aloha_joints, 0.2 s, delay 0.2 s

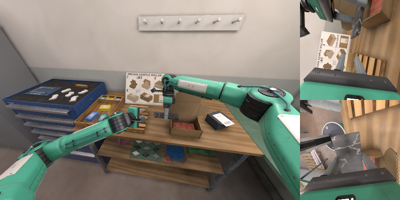R joints 98 12 -99 72 -64 95 -32, 612 -12 171, -32 1 -95, 95 0 -32, 75. L joints 44 45 -53 129 18 -64 151, 605 131 168, 84 -34 -42, -44 0 -90, 30. Torso joints 634. Base. Camera 143 14 593, 82 13 -56, 15 -99 0
[0.775, 0.791, -0.924, 2.251, 0.309, -1.112, 2.629, 0.27, 1.713, 0.218, -1.732, 1.250, -1.123, 1.655, -0.559, 0.68, 0.634, 0.000, 0.000, 0.000]

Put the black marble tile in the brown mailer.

[0.931, 0.801, -0.925, 2.038, 0.757, -1.157, 2.491, 0.27, 1.728, 0.340, -1.750, 1.406, -1.231, 1.568, -0.545, 0.59, 0.634, 0.000, 0.000, 0.000]
